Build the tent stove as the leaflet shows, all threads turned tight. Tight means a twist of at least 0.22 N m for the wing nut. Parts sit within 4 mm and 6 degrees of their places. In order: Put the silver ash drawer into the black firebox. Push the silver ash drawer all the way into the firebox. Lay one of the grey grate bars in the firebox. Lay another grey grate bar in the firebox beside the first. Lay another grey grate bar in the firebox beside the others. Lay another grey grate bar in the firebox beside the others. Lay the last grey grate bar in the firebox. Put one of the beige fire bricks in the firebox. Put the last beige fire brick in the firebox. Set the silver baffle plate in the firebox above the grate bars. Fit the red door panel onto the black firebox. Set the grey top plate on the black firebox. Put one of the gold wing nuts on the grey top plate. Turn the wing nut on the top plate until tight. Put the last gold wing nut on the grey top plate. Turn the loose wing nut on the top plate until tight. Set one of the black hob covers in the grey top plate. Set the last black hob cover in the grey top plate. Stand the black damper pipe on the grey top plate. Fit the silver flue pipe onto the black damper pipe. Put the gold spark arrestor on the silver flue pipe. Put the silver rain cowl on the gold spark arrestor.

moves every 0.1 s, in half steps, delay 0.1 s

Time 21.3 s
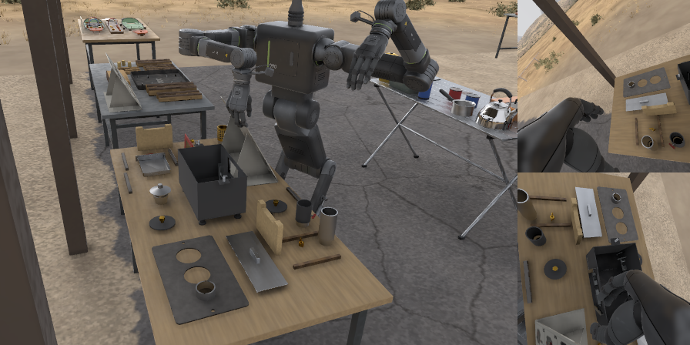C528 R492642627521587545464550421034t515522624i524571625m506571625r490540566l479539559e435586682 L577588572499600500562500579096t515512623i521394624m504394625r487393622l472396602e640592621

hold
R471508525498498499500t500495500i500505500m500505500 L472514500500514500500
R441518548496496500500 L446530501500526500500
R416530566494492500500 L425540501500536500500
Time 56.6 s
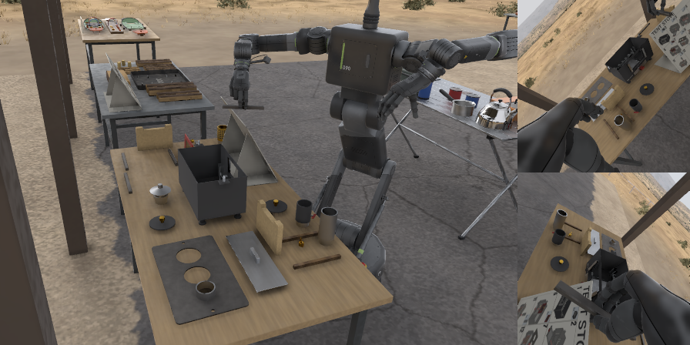C528 R485643672500600500498500400008t515534624i524558625m505558625r490543556l478542551e491602772 L612615574500600500599500512096t515512623i521394624m504394625r487393622l472396602e701565616

R457478544500474500500
R479486522
R495494507
hold
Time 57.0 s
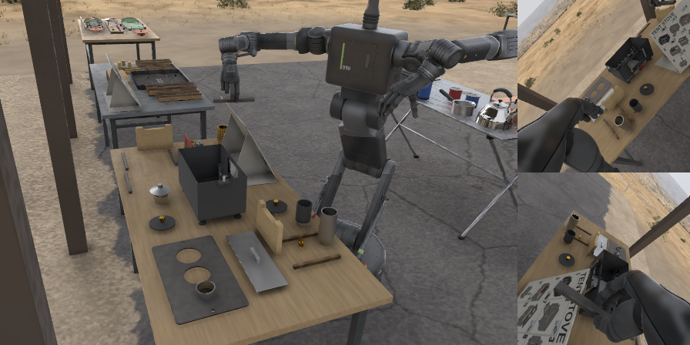C528 R477640679500600500513500401008t515534624i524557625m505558625r490543556l478542551e492600777 L612615575500600500599500512096t515512623i521394624m504394625r487393622l472396602e701565616

hold
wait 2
Ri497487495m500488494
R504498500
hold
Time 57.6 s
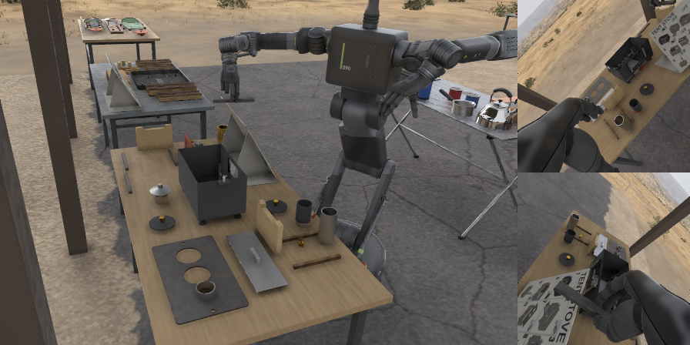C528 R477640679500600500513500401008t515534624i524557625m506558625r490543556l478542551e492600777 L612615574500600500599500512096t515512623i521394624m504394625r487393622l472396602e701565616

hold
hold
B501499500
B505496500
R499496502 B512489500
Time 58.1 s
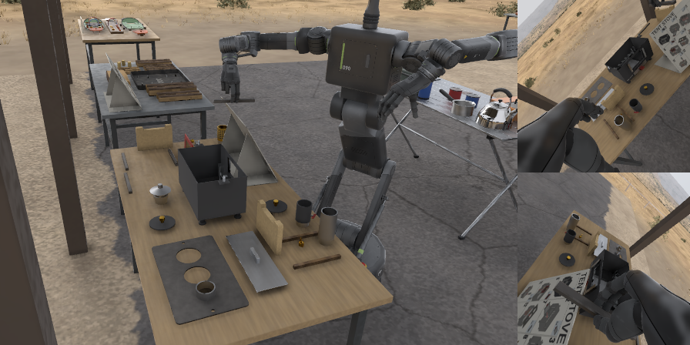C528 R478640679500600500513500401008t515534624i524557625m506558625r490543556l478542551e492600777 L612615574500600500599500512096t515512623i521394624m504394625r487393622l472396602e701565616

R496498500 B522481500
B531473500
B539466499
B544461499
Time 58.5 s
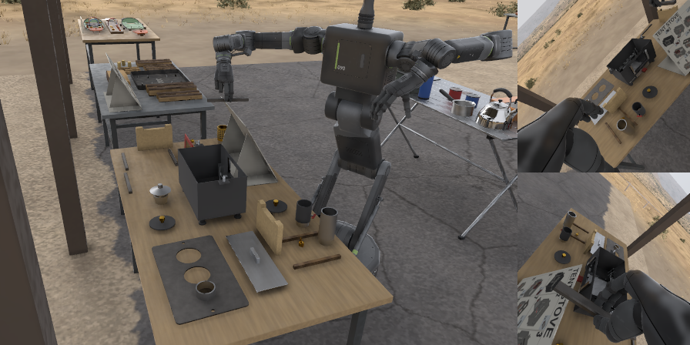C528 R469639677499600500513500401008t515534624i524557625m506558625r490543556l478542551e482600775 L603614573500600500599500512096t515512623i521394624m504394625r487393622l472396602e691565613

B548458499
B551456500
B552455499
B551455499
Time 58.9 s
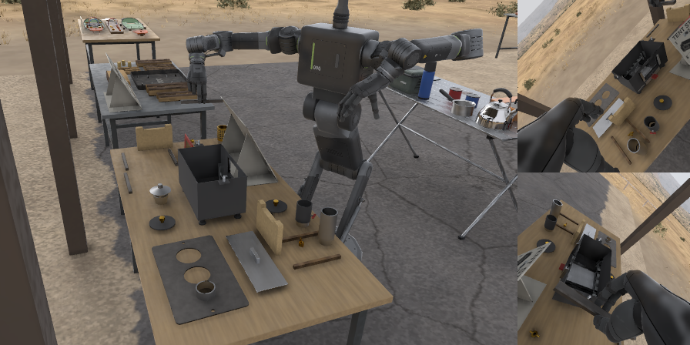C528 R442640672500600500512500401008t515534624i524557625m506558625r490543556l478542551e457600770 L576615567500600500599500512096t515512623i521394624m504394625r487393622l472396602e666565608

B548458499
Rt504524491m499487493 B545461500
B538468500
B530474500
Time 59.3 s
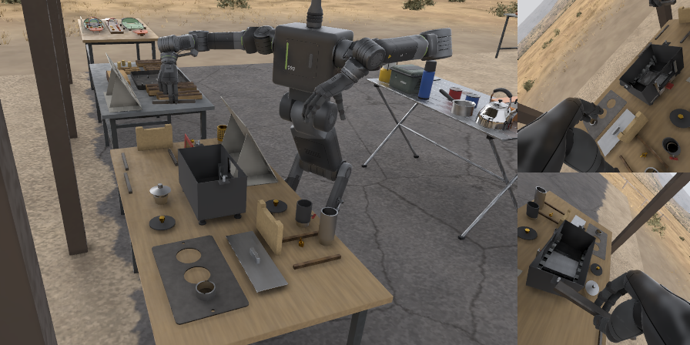C528 R415641667500600500512500401008t515534624i524557625m506558625r490543556l478542551e431600765 L548615562501600500599499512096t515512623i521394624m504394625r487393622l472396602e639565603

B522481500
B512489500
hold
hold
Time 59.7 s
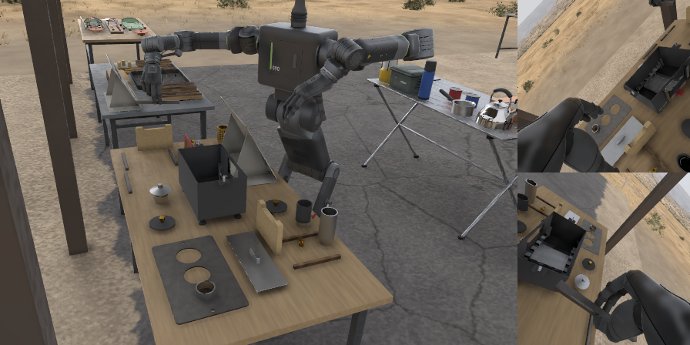C528 R402641665500600500512500401008t515534624i524557625m505557625r490543556l478542551e418600763 L536615560501600500599499512096t515512623i521394624m504394625r487393622l472396602e627565601

hold
hold
hold
hold
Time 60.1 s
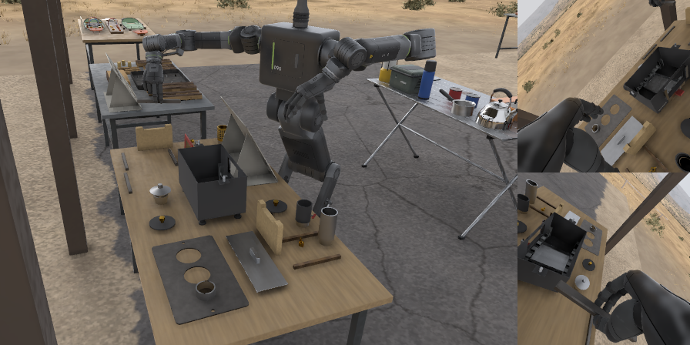C528 R404640665500600500512500401008t515534624i524557625m505557625r490543556l478542551e418600763 L537615560500600500599500512096t515512623i521394624m504394625r487393622l472396602e626565601

hold
hold
hold
R533514481500502500500
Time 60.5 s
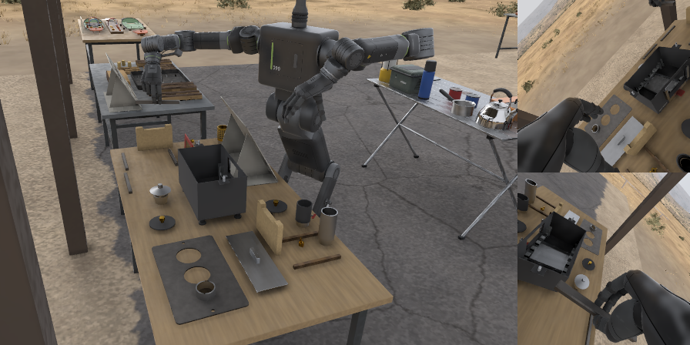C528 R403640665500600500512500401008t515534624i524557625m505557625r490543556l478542551e418600763 L536615560500600500599500512096t515512623i521394624m504394625r487393622l472396602e626565601

R561534459502504501500t502524490i497486494m500488494
R585550441502504501500
R587548437502506501500
R592552435502506501500
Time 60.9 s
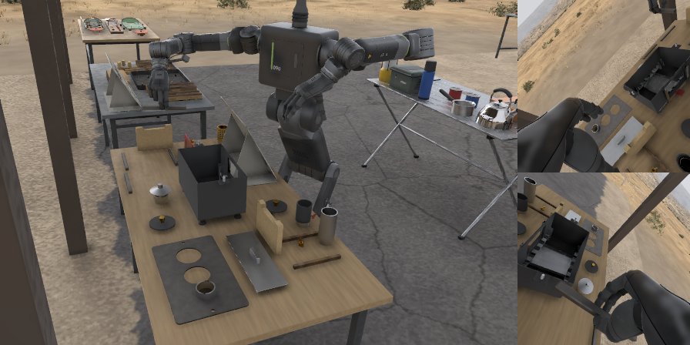C528 R412646659500600501510501401008t515534624i524557625m506557625r490543556l478542551e417603759 L536615560500600500599500512096t515512623i521394624m504394625r487393622l472396602e626565601

R591552437502506501500
R592552439501506503500
R590550440501506503500
R590550440502506501500e504544418
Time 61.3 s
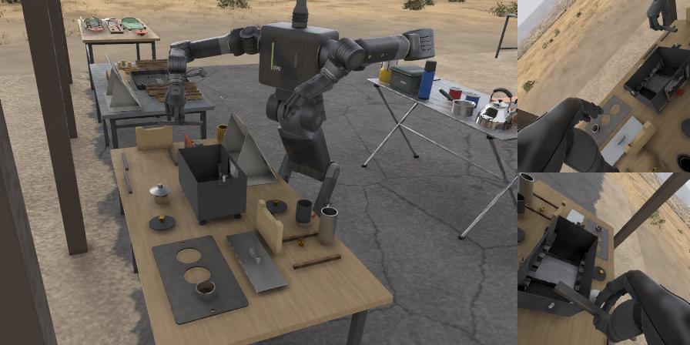C528 R429657646499600503506503400008t515534624i524557625m506557625r490543556l478542551e416611746 L536615560500600500599500512096t515512623i521394624m504394625r487393622l472396602e626565601

R588550440502506501500
R583546442502506501500
R573540451502506501500
R546526471
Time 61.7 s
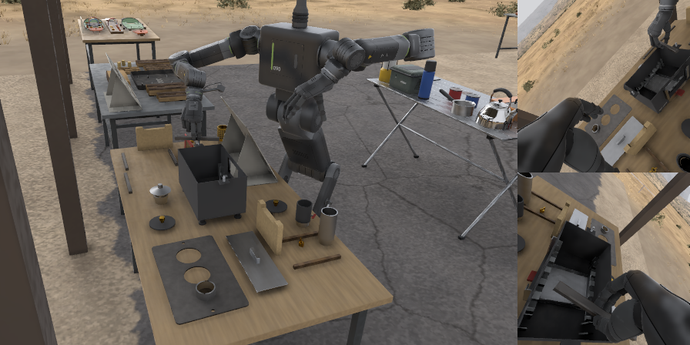C528 R446667634498600504502504400008t515534624i524557625m506557625r490543556l478542551e418620730 L536615560500600500599500512096t515512623i521394624m504394625r487393622l472396602e626565601

hold
hold
hold
hold
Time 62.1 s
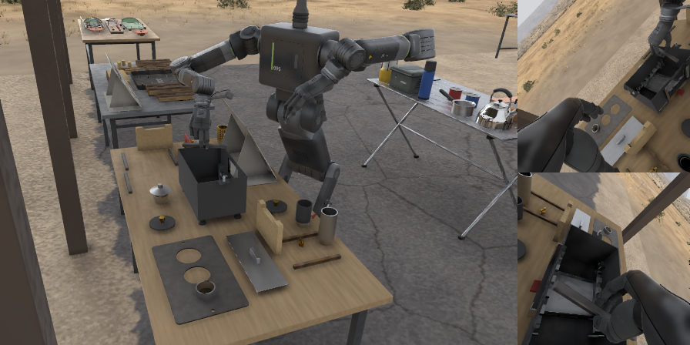C528 R452671630498600505500505400008t515534624i524557625m506557625r490543556l478542551e420624724 L537615559500600500599500512096t515512623i521394624m504394625r487393622l472396602e626565601

hold
R499510502500498500500
R499526504499496502500
R500546506500492500500
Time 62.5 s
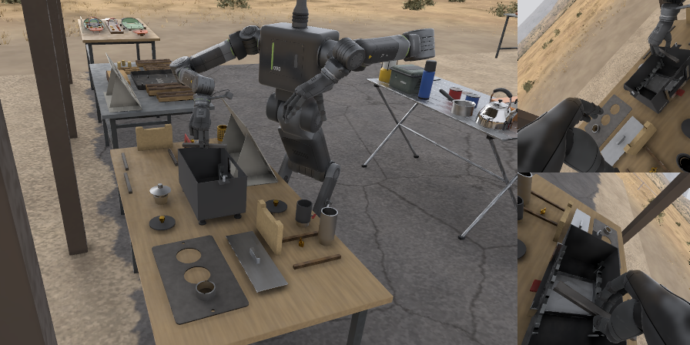C528 R452671630498600505501505400008t515534624i524557625m506557625r490543556l478542551e420624724 L536615559500600500599500512096t515512623i521394624m504394625r487393622l472396602e626565601

R500554504500488500500
R499560502501478498500
R501560503501468498500
R501560503499460497500
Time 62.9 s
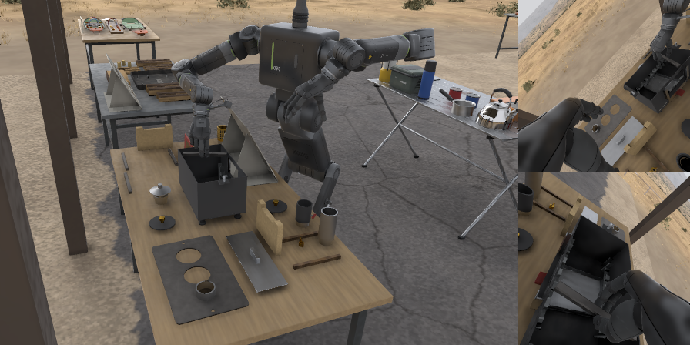C528 R452682631498600505509505401008t515534624i524557625m506557625r490543556l478542551e421628725 L536615560500600500599500512096t515512623i521394624m504394625r487393622l472396602e626565601

R501560503499460497500
R499560502498470499500e507508488
R499558502500482500500e509510488
R499550502e510514491
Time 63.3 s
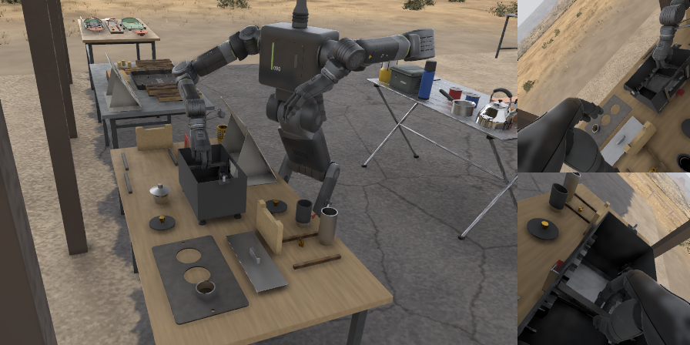C528 R452694631498600505533505406008t515534624i524557625m506557625r490543556l478542551e422629724 L536615559500600500599500512096t515512623i521394624m504394625r487393622l472396602e626565601

R499538502e508514495
R499526502
R501520503
R501512503
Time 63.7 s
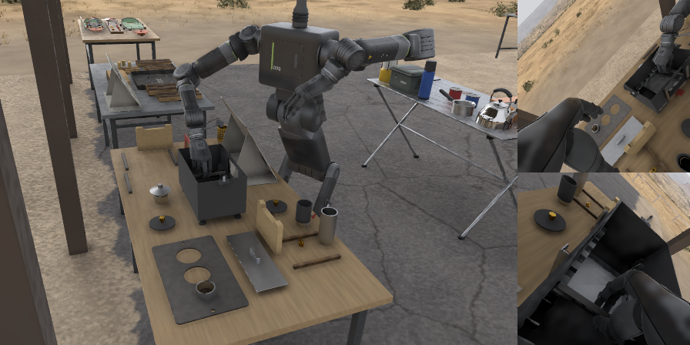C528 R452703631498600505536505407008t515534624i524557625m506557625r490543556l478542551e424632723 L536615559500600500599500512096t515512623i521394624m504394625r487393622l472396602e626565601

hold
hold
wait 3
R499494504
hold
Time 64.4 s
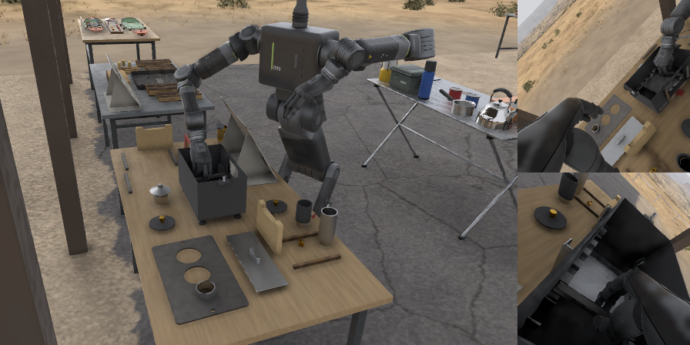C528 R452705631498600505536505407008t515534624i524557625m506557625r490543556l478542551e425633722 L536615559500600500599500512096t515512623i521394624m504394625r487393622l472396602e626565601

hold
hold
Rt502519494i497490496m500491496
R499498502t501507498i499496499m500497499
Rt500499500i500501500m500501500
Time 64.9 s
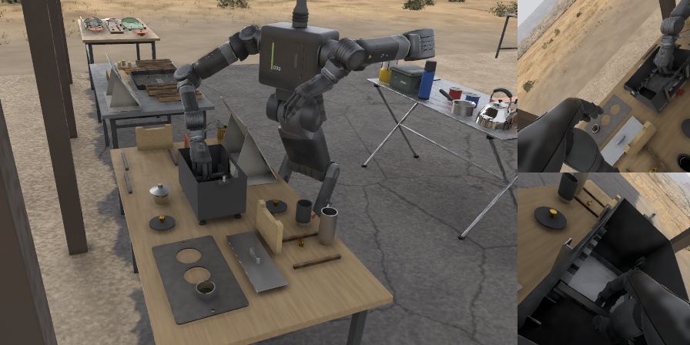C528 R452705631498600505536505407009t515534624i524557625m506557625r490543556l478542551e425633723 L536615559500600500599500512096t515512623i521394624m504394625r487393622l472396602e626565601

Rt500499500i501501500
Rt500499500i500502500m500502500
Rt500499500i500502500m500502500
Rt500496500i500505500m500505500r500499501l500499501
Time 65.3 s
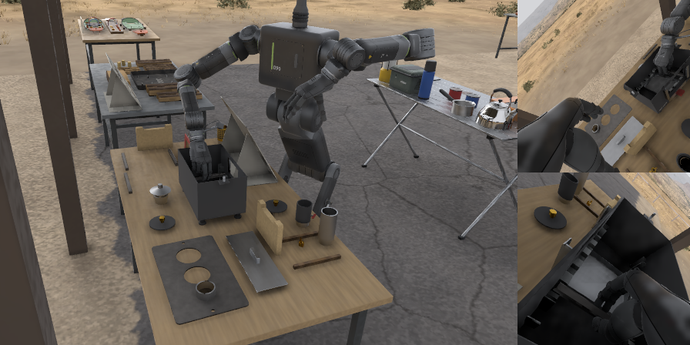C528 R452705631498600505536505407013t515531625i524559625m506559625r490543556l478542551e425633723 L536615559500600500599500512096t515512623i521394624m504394625r487393622l472396602e626565601

Ri500505500m500505500r500499502
Rt500498500r500498506l501498505
Rm500502500r500499504
R501496503i500501500r500499507l500499503
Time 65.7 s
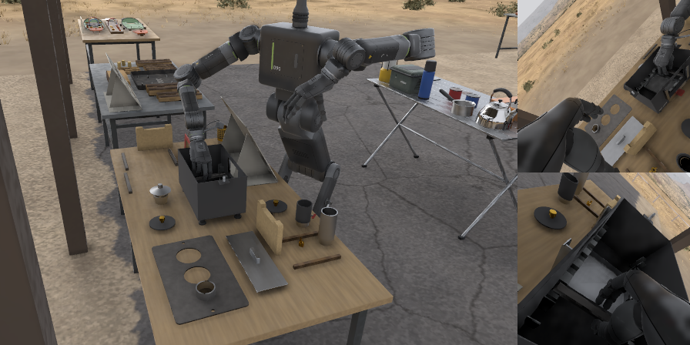C528 R452705631498600505536505407022t515527625i524564625m506565625r490542559l478540553e425633723 L537615559500600500599500512096t515512623i521394624m504394625r487393622l472396602e626565601

R501488503l500500502
R499474502r500499503
R499456502r500500501l500500502
R500440500r500500501
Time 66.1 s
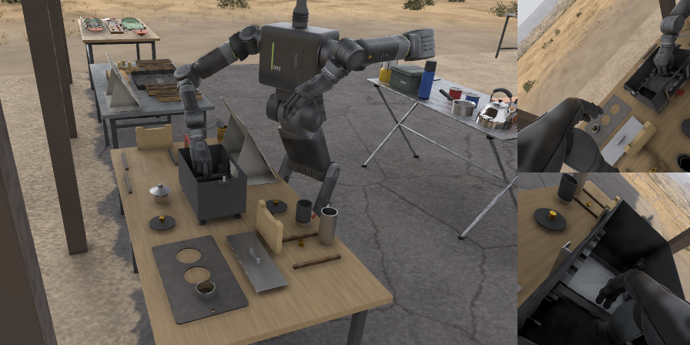C528 R452703631498600505536505407023t515528625i524565625m506565625r490540565l478539557e424632723 L537615559500600500599500512096t515512623i521394624m504394625r487393622l472396602e626565601

R503424497l500500502
R502410494
R505404493l501500501
R503404493
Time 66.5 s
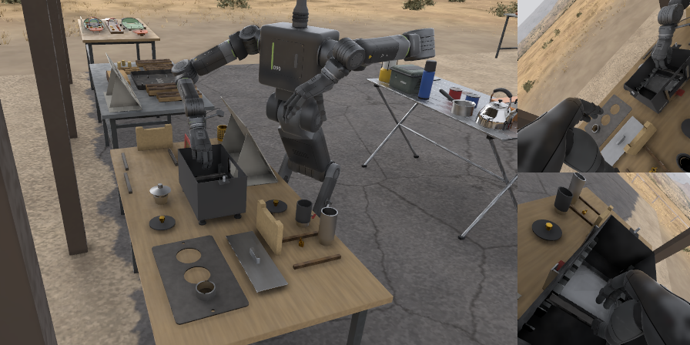C528 R452689630498600505536505407023t515528625i524565625m506565625r490540566l478539559e421627723 L536615560500600500599500512096t515512623i521394624m504394625r487393622l472396602e626565601

R503414493
R502430494e487466489
R503458499
hold
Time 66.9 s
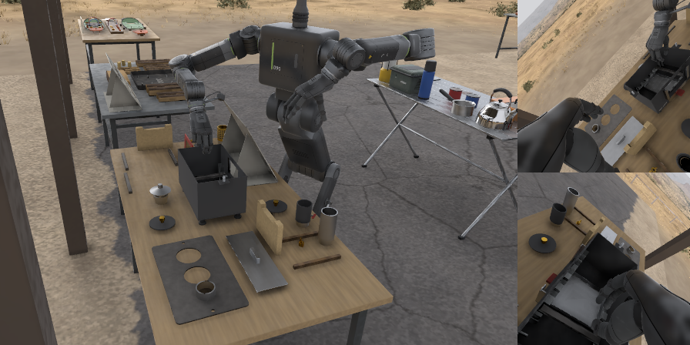C528 R453673628498600505536505407023t515528625i524565625m506565625r490540566l479539559e419621722 L537615559500600500599500512096t515512623i521394624m504394625r487393622l472396602e626565601

hold
hold
hold
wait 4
R472498511498512499500t500498500i499503500m500503500
